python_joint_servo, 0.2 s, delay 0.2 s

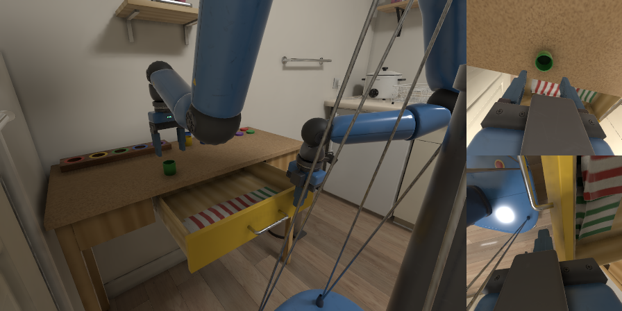R joints -52 -27 112 -6 -80 -37, 221 -71 710, 14 1 -99, 99 1 14, 0. L joints -3 17 94 0 -111 6, 529 195 852, 0 0 -100, 7 -100 0, 69. Torso joints 672. Base. Camera -128 412 1078, 77 -54 -36, -58 -81 -2
right.servo_j([-0.916, -0.474, 1.957, -0.107, -1.392, -0.647])
right.gripper.move(0.000)
left.servo_j([-0.045, 0.291, 1.636, 0.001, -1.931, 0.113])
left.gripper.move(0.069)
torso.move(0.672)
base.move(0.000, 0.000, 0.000)

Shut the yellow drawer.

right.servo_j([-0.917, -0.467, 1.923, -0.113, -1.364, -0.640])
left.servo_j([-0.045, 0.312, 1.610, 0.000, -1.925, 0.042])
